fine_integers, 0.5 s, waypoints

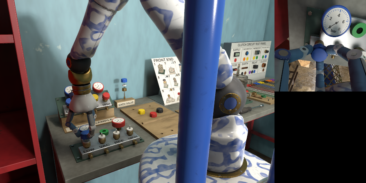R 344 306 72, 1 -1 -100, -13 -99 1, 30, tips 0 -25 145, 19 10 145, -19 10 145. Base. Camera -306 328 407, 91 -30 -29, -31 -95 -1
34376,30552,7161,31262,-2019,102,2981,0,-2506,14549,1927,1032,14469,-1931,1010,14487,0,0,0

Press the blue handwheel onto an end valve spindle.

34370,30469,6331,31263,-2016,97,1415,0,144,13099,-773,-768,12569,819,-790,12587,17,0,0
